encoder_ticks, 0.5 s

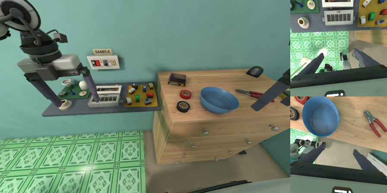R joints 38 108 -25 104 107 -100 7, 305 -523 1065, 0 0 -100, 0 -100 0, 128. L joints 112 42 -94 99 -72 98 -123, 452 196 1065, 0 0 -100, 0 -100 0, 128. Torso joints 361. Base. Head -10 44. Camera 150 -14 1334, 71 -13 -69, -17 -98 0
2475,3276,1769,3237,3271,911,2124,128,3324,2528,974,3170,1228,3162,650,128,361,0,0,2048,1934,2544

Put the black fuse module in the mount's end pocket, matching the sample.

2477,3277,1765,3237,3272,913,2123,128,3323,2524,974,3169,1227,3161,652,128,361,22,-3,1864,1934,2544
